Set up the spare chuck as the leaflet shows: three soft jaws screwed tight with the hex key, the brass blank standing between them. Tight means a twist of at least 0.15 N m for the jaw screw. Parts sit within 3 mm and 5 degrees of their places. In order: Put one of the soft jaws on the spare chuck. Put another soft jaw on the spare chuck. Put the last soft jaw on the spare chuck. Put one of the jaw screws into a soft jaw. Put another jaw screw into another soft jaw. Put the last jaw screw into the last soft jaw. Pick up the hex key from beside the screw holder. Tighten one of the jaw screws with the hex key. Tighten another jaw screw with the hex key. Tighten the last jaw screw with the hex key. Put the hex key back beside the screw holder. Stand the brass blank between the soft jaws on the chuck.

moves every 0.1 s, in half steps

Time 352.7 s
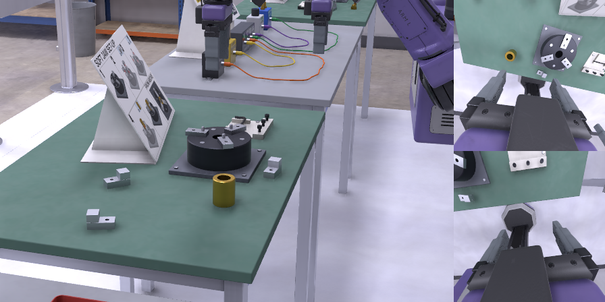C521 R563616736500600500518500598094e631555785 L497606653500600500518500598094e570546613

R500502500 L500502500
B505500498
B517500494
L498504500 B534500489
B547499484
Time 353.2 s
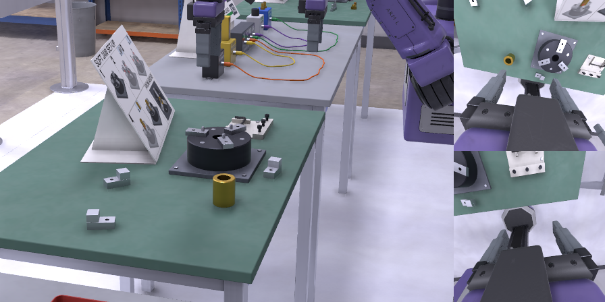C521 R557615739499600500520500598094e626555786 L489604657499600500520500598094e563546615

B555499481
B555499481
B549499484
B536500488
B520500494
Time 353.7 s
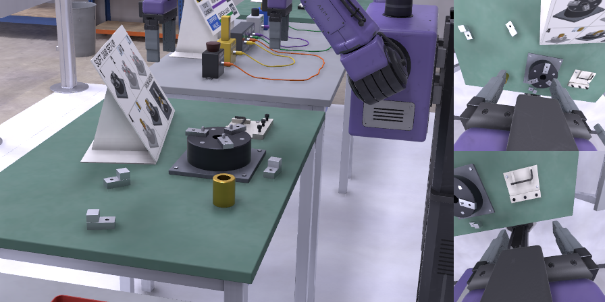C521 R535616750500600499526501597094e609555792 L463606672501600500526500597094e535546625

hold
hold
hold
hold
hold
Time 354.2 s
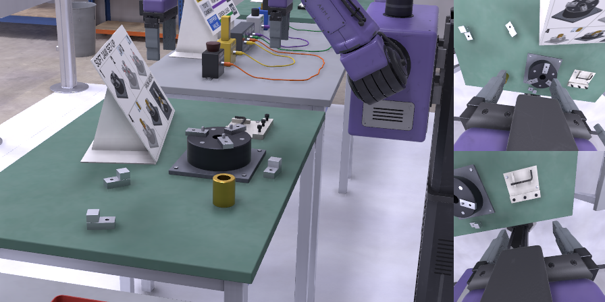C521 R536616750499600500526500597094e608555793 L464605672500600500526500597094e534546626

hold
hold
hold
L488540487500486500460
L469580475500470500460
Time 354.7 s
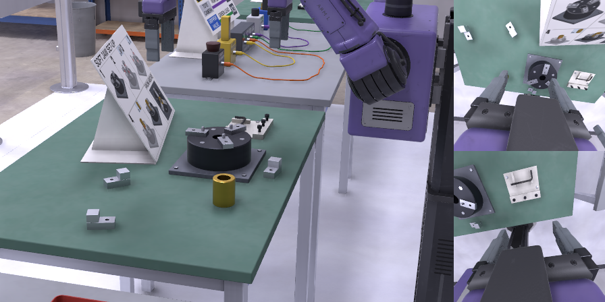C521 R536616750499600500526500597094e608555793 L463607671500600500523500597071e533546626

L455614462500458500463
L449626458500454500500
L449630458500452500500
L451630457501452502500
L449630458501450502500
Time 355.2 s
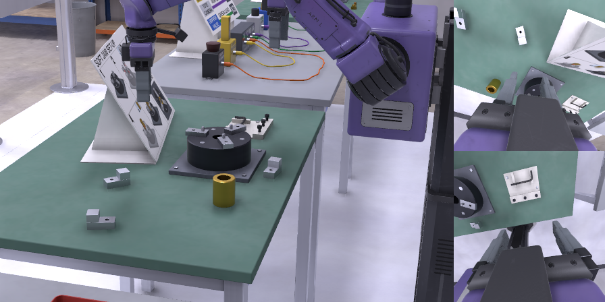C521 R536616750499600500526500597094e608555793 L454631663501600500492500600050e526553628

L449630458501452502500
L447630456501450502500
L449630458501452502500
L455626462499456502500
L463616471499464502500
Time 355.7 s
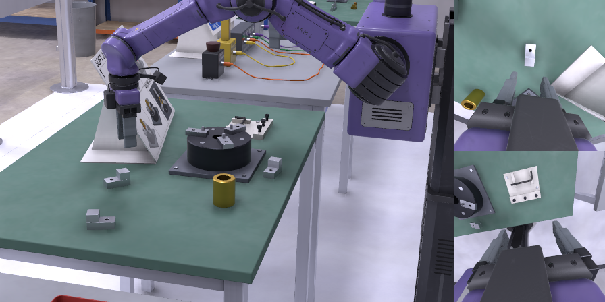C521 R536616750499600500526500597094e608555793 L444656655501600500461500592050e516566630

L476584481
L487548489501488502500
hold
hold
hold
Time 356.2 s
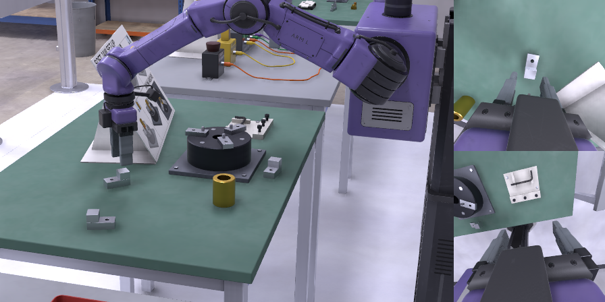C521 R536616750499600500526500597094e608555793 L442664654500600500455500589050e513572631

hold
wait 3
L501504502
hold
hold
hold
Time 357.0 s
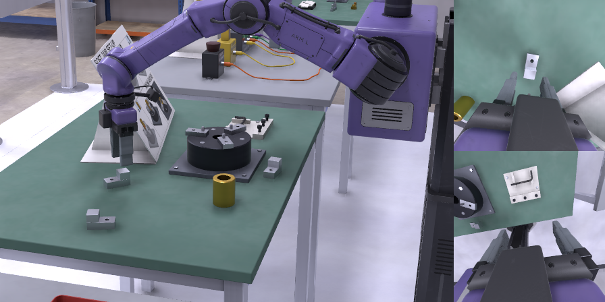C521 R536616750500600500526500597094e608555793 L442664654500600500455500589050e513572631

L500502500
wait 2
L498524501
L496548501
L496568501
L496572499500498500500
L498556499
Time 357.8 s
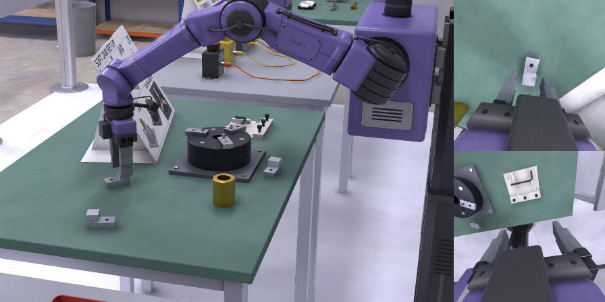C521 R536616750500600500526500597094e608555793 L441672654500600500455500589050e511577632

L500536500
L500518500500500500500
hold
hold
L500502500500500500460
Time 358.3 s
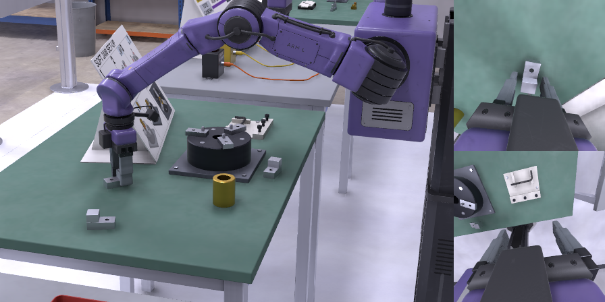C521 R536616750500600500526500597094e608555793 L441676654500600500454500589050e510580632

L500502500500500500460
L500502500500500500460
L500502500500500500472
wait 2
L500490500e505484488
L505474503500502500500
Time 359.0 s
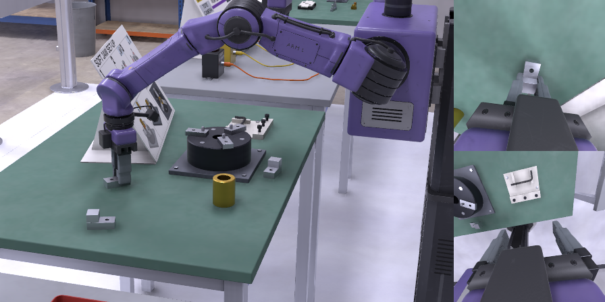C521 R536616750500600500526500597094e608555793 L441676654500600500454500589028e510580632

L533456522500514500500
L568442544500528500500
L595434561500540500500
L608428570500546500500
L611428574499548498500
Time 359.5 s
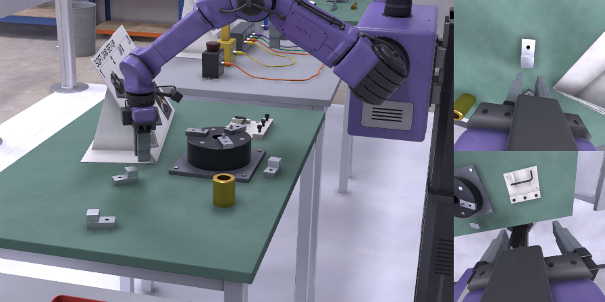C521 R536616750500600500526500597094e608555793 L455664663499600500473500596022e517566632

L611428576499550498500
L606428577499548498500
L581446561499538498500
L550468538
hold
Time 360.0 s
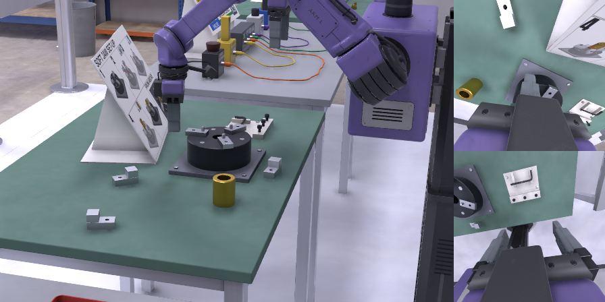C521 R536616750500600500526501597094e608555793 L471652675499600500499500600000e528553635

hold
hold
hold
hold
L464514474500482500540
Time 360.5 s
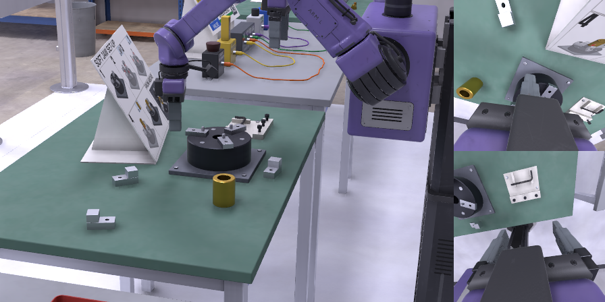C521 R536616750500600500526500597094e608555793 L471652675500600500499500600000e528553635

L428526447500466500540
L394538421500450500540
L384544413500446500523
L389552418500448500500
L407556430501456502500
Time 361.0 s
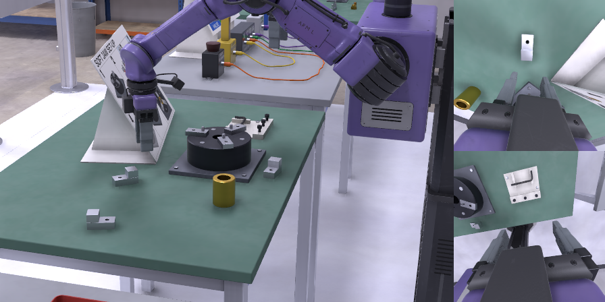C521 R536616750499600500526500597094e608555793 L452659661501600500468500595050e519562633

L438544453499470502500
L466528472
L485512490
hold
hold
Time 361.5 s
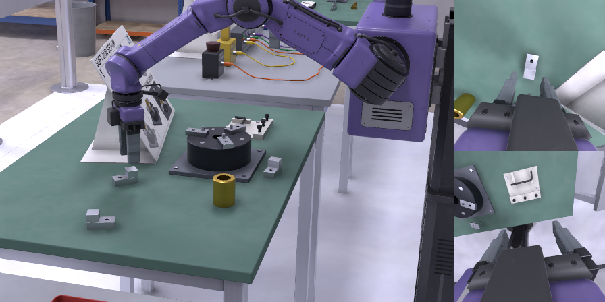C521 R536616750499600500526500597094e608555793 L446664657500600500459500591050e514569632

L500502500
L500506500
L498526501502500499500
L498548501
L498566501
L498572501
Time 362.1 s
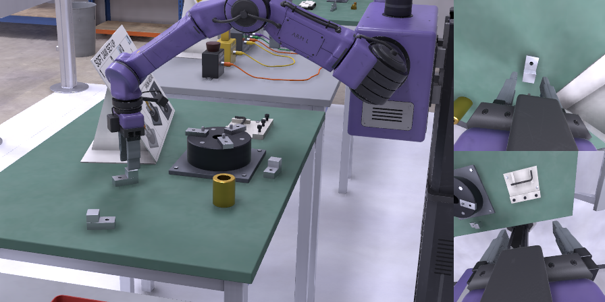C521 R536616750499600500526500597094e608555793 L446669657500600500459500591050e513572632

L498556501
L500538500
hold
hold
hold
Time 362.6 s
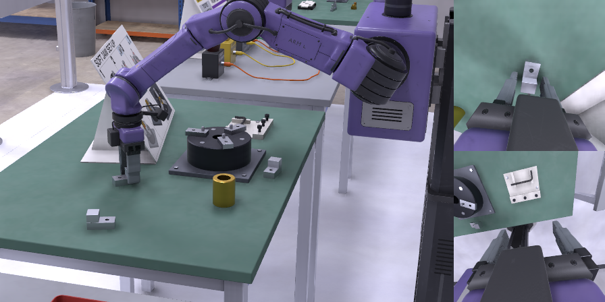C521 R536616750500600500526500597094e608555793 L445676657500600500459500591050e511577633

L500504500500500500460
L500504500500500500460
L500502500500500500460
L500502500500500500490
L500502500500500500490
L500502500500500500490
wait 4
L500488500
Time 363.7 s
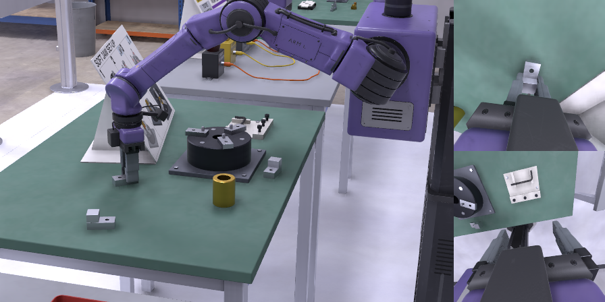C521 R536616750500600500526500597094e608555793 L445676657500600500459500591028e511577633

L505474503500502500500
L530454519500512500500
L560438540500526500500
L585428556500538500500
L596424563500544500500e560406500
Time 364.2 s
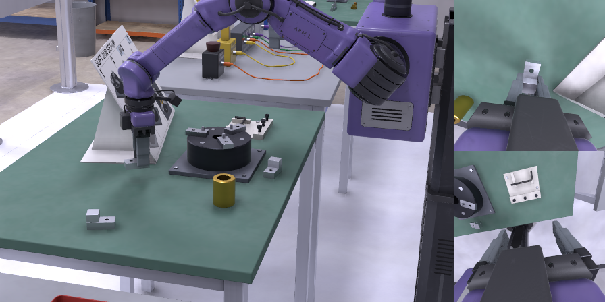C521 R536616750500600500526500597094e608555793 L452668661500600501469499595028e516567634

L599424567499544498500e564412499
L597424569499544498500e564422499
L596424572499546498500
L595428576499546498500
L596440582499548498500
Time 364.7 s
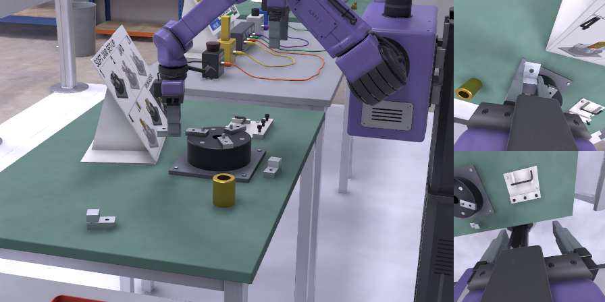C521 R536616750500600500526500597094e608556793 L472651676500600501501499600028e528553635

L598458586499546498500
L587490576499540498500
L570518562500532500500
L544526540
hold
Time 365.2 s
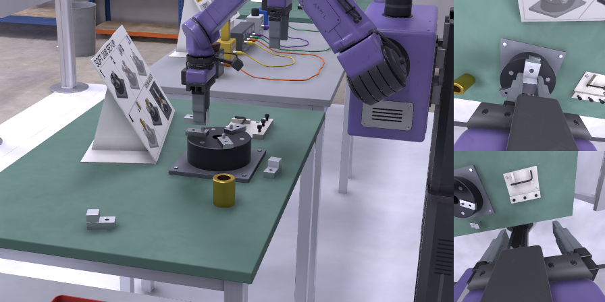C521 R536616750500600500526500597094e608556793 L487650689500600500524500597028e534549639

L508510508
hold
hold
hold
L500506500499500498500
L499510498
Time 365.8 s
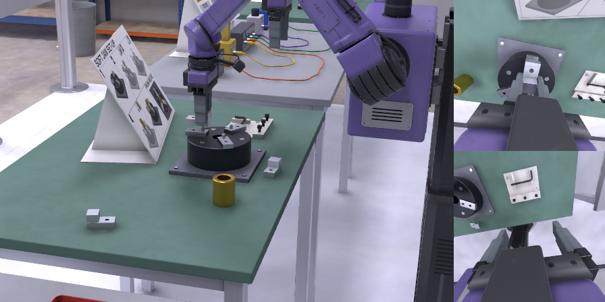C521 R536616750500600500526500597094e608556793 L487651690500600500524500597028e534549640

L499516498
L499520498
L500522500
L500522500
hold
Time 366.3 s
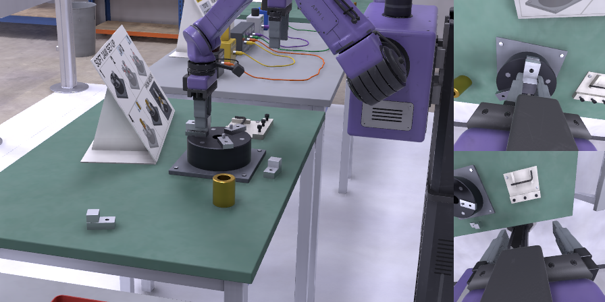C521 R536616750500600500526500597094e608556793 L487654689501600500524500597028e533551641

L500510500
hold
hold
hold
L500504500500502500516
hold
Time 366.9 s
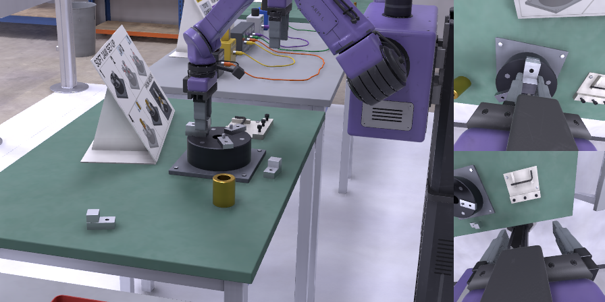C521 R536616750500600500526500597094e608556793 L487655689501600500525500597043e532551641

hold
hold
L502496499
L502462499
L498424494500498500500
L482412463500496500500
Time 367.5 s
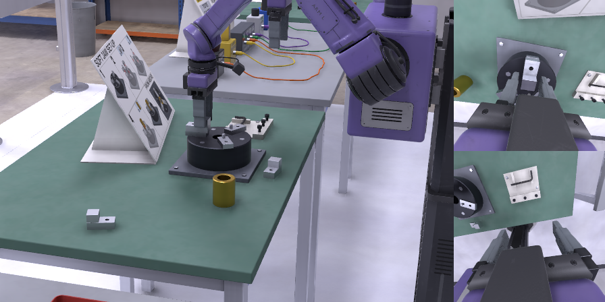C521 R536616750500600500526500597094e608556793 L487651689501600500525500597044e534549640

L464424427500492500506e516468429
L447450394500490500500
L438472378499488498500
L434490371499488498500
L434502371498488499500
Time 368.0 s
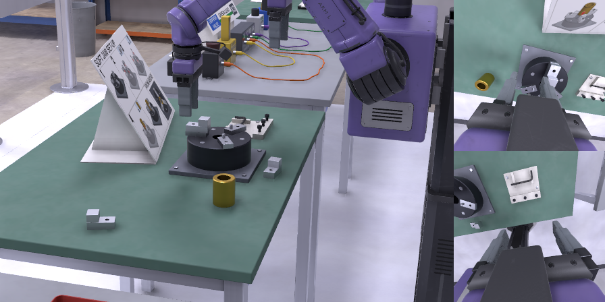C521 R536616750500600500526500597094e608556793 L478640671501600501519499598050e535545626

L433514373498488501500
L431524376498488501500
L430532376498488501500
L428538377498488501500e468530444
L428542378498488501500
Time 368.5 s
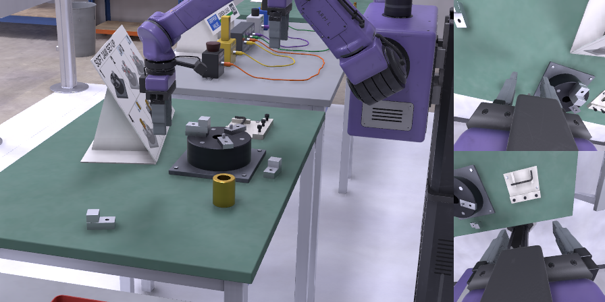C521 R536616750499600500526501597094e608556793 L465644648501600500511500599050e529549616

L430544378499488502500
L430544378501488502500
L428542378501488502500
L429542380500488500500
L429544380498488501500
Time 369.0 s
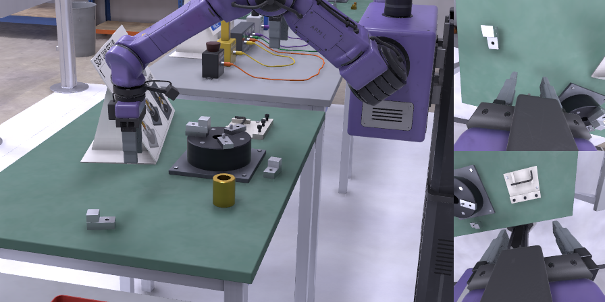C521 R536616750499600500526501597094e608556793 L451652624501600501503499600050e522559606

L429544380498488501500
L429544382499488502500
L436550393499488502500
L447554409499490502500
L463544439
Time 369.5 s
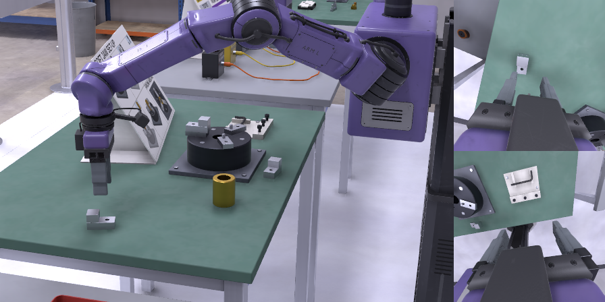C521 R536616750499600500526501597094e608556793 L438661602501600500495500600050e514574601

L479528468
hold
hold
hold
hold
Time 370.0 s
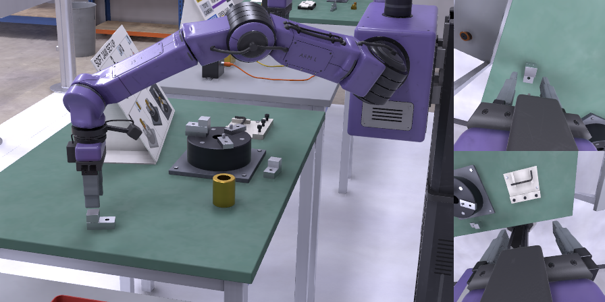C521 R536616750499600500526501597094e608556793 L435664598501600500494501600050e512578600

L497526503502498501500
L497548505
L497568505
L499572502500498500500
L498558501
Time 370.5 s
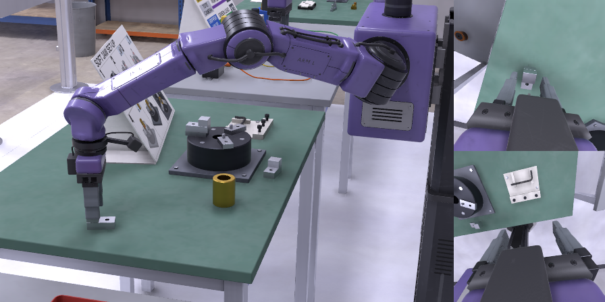C521 R536616750500600500526500597094e608555793 L435672599500600500493500600050e510583601

L500538500
hold
hold
L500504500
L500504500501500502460
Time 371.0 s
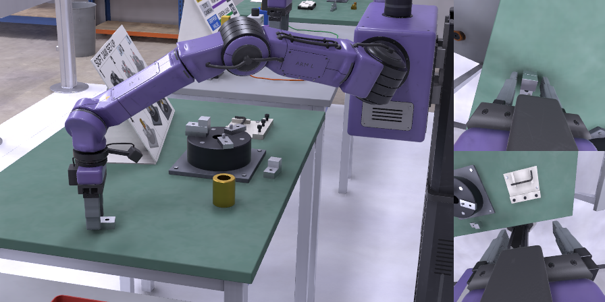C521 R536616750500600500526500597094e608555793 L435676599500600500492500600050e509585601

L498504501500500500460
L500502500500500500470
hold
hold
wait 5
L500490500
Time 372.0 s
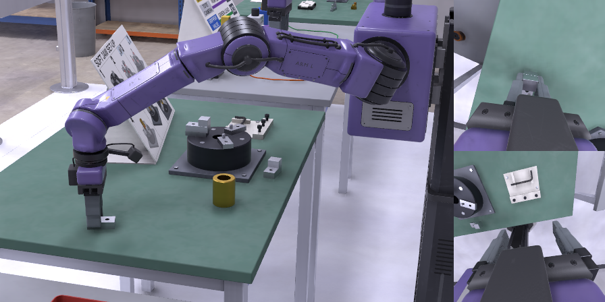C521 R536616750500600500526500597094e608555793 L435676599500600500493500600028e509585601

L503476505
L520456534500494500500e520442499
L540444566500486500500
L556434595500480500500
L566432607500478500500
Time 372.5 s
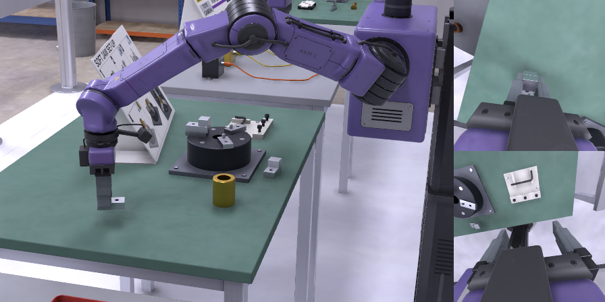C521 R536616749500600500526500597094e608556793 L440667608499600500486500599028e513575602

L569430610500476500500
L569432610499476498500
L569432610501476498500
L569434610501476498500
L569434612502478499500
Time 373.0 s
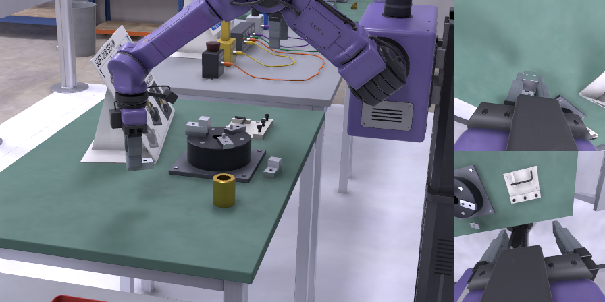C521 R536616750500600500526500597094e608556793 L453654630499600500470500596028e522557612

L569434612500478500500e560432552
L572434613499476498500
L572436613499476498500
L574440613501476498500
L578448614501476498500
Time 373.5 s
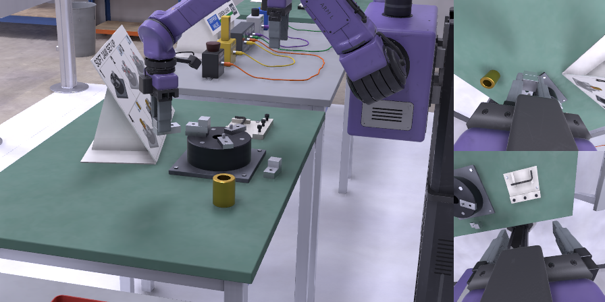C521 R536616750500600500526500597094e608555793 L467641651499600500456500590028e533546623

L582458615502476499500
L589470615500476500500
L595484613500476500500
L598496612499476498500
L600512610501476498500e556488553
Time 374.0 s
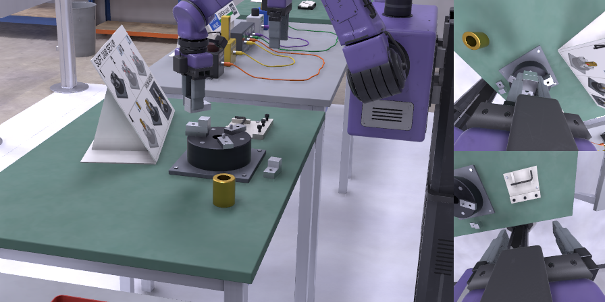C521 R536616750500600500526500597094e608555793 L484636673499600500442500581028e546540636

L597526607501476498500e537494538
L593546601502476499500e513502525
L587562593502478499500e493510519
L575576577502480499500e475518515
L558576561502484499500e474520519
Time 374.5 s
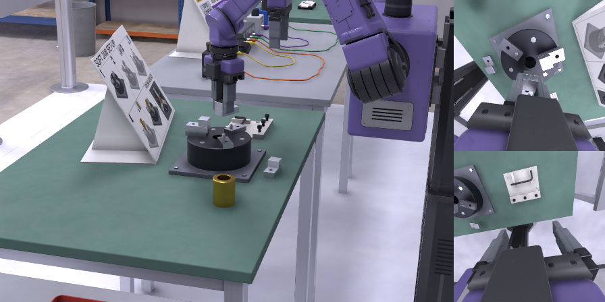C521 R536616750500600500526500597094e608555793 L501646691499600500430500572028e548541643

L535558538
hold
hold
hold
L502502499
hold
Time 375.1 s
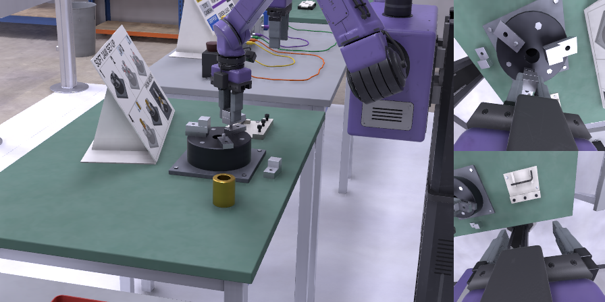C521 R536616750500600500526500597094e608555793 L504651694500600500428499570028e545544645

hold
L502504499498500501500
L504508499e498498492
L502512499e492502492
L502518499e487504489
L500522500e488504493
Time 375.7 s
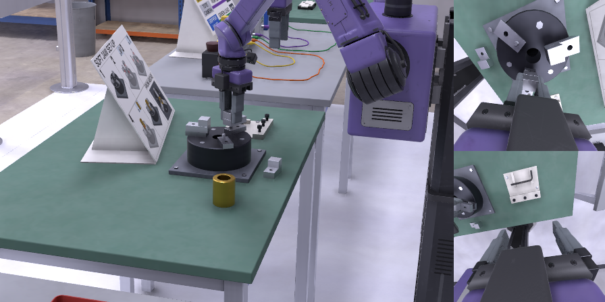C521 R536616750500600500526500597094e608555793 L505653694499600499428500570028e544544645

L500522500
L500518500
hold
hold
hold
hold
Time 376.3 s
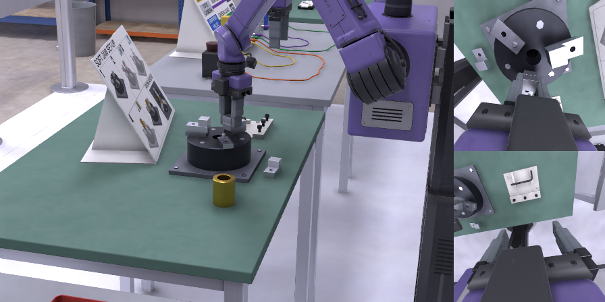C521 R536616750500600500526500597094e608555793 L505655694499600500428500570028e542545645

L502504499500500500516
hold
hold
hold
L498480501
L498440501
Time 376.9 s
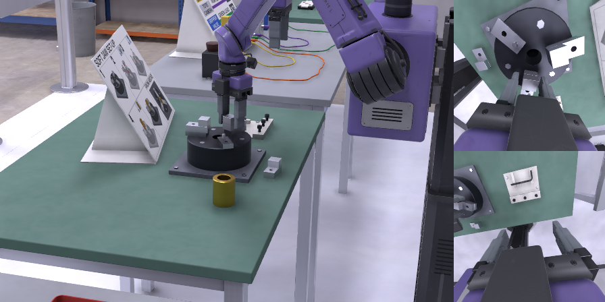C521 R536616750500600500526500597094e608555793 L505655694499600500428500570044e542545645

L517414487500492500500
L550416462500482500500
L583450438499470498506e584446434
L602498423499464498500e568456430
L603544423499460498500e538472440
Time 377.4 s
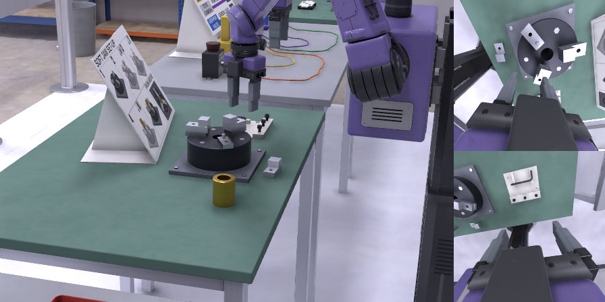C521 R536616750500600500526501597094e608556793 L514642687499600500420499560050e554537636

L597582429499460498500e518486468
L583604438499462498500
L568614451499466498500
L550596464499474498500
L529564478
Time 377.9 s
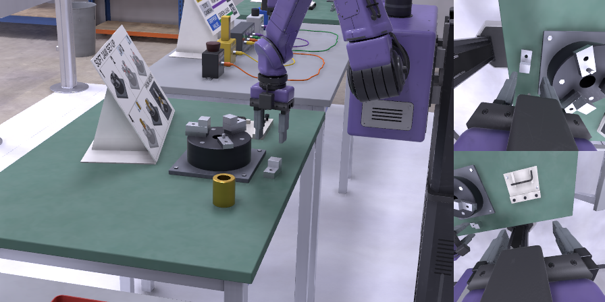C521 R536616750500600500526500597094e608555793 L530660676500600500408500539050e555537638

L513532488
hold
hold
hold
hold
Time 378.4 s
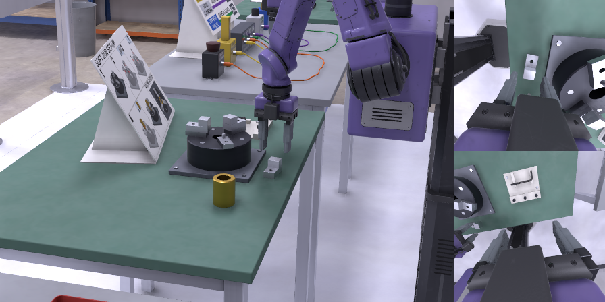C521 R536616750500600500526500597094e608555793 L531664674501600500407501536050e554538640

L498526501501500502500
L498550501
L498568501
L500572500
L500556500
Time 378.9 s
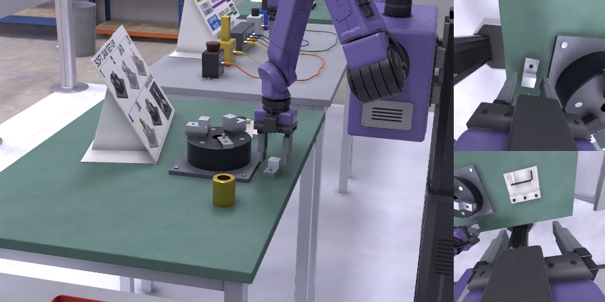C521 R536616750500600500526500597094e608555793 L531673674500600500407500536050e550542647

L499538498
hold
hold
hold
L500504500500502500460
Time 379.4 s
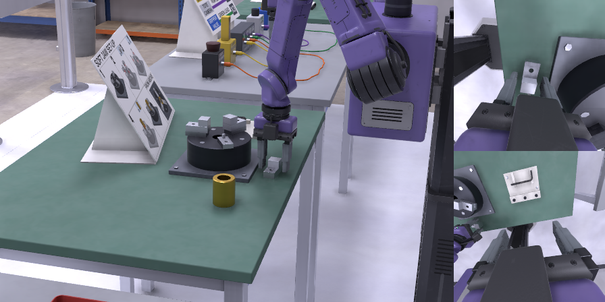C521 R536616750500600500526500597094e608555793 L531676674500600500407500536048e548545650

L500504500500502500460
L500504500500500500467
hold
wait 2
R496542509500500500460e486530524 L502490499
R491580519500498500460e471564547 L498472501500498500500
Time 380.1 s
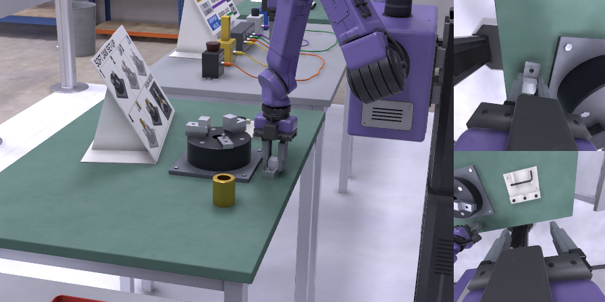C521 R536618750500600500526500597068e608556793 L531676674500600500407500536028e548545650

R487614528500498500460e463592562 L486436502500486500500
R484628533500498500474e466588552 L472404503500470500500e550448416
R484630533e473574538 L462382504500456500500
R485630531e476558525 L453372502500448500500
R485630529e477542516 L437378504500444500500
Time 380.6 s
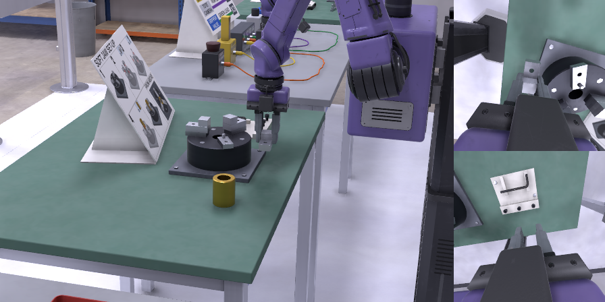C521 R533642756500600500525500597028e601572803 L525656675499600500401499515028e556536638

R485630531 L419394507500444500500e528480451
R485628529 L395434511500444500500e490500484
R486616524 L381476511499448498500
R490584515 L386518508500454500500
L406540506500464500500
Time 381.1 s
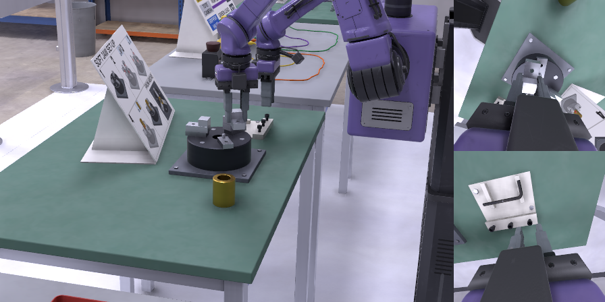C521 R530663761500600500525500597028e595579805 L506647677501600500402501480028e554537636

R499520502 L441540503
hold
hold
R502502499500498500500 L498504499501498502500
hold
